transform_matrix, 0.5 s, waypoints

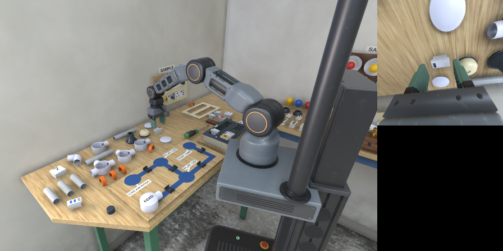R 597 -248 64, 0 -1 -100, 41 91 -1, 54. Base. Camera 100 751 626, 27 -84 -46, -95 -30 0
matrix: -0.910 0.414 -0.002 0.597 0.414 0.910 -0.007 -0.248 -0.001 -0.008 -1.000 0.064; gripper: 0.054
base: 0.000 0.000 0.000

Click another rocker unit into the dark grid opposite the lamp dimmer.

matrix: -0.915 0.403 0.000 0.596 0.403 0.915 0.000 -0.248 0.000 0.000 -1.000 0.032
